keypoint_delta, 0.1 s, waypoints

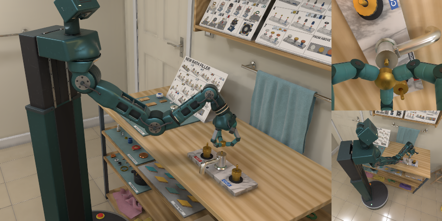R 253 765 1287, 0 100 0, -94 0 35, 20, tips 0 -20 135, 15 9 136, -15 9 135. Base. Camera 899, 1 42 91, 100 -1 0

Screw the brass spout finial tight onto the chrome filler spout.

R500502500486500505514500495t500512493i488490490m512489490 B500500500
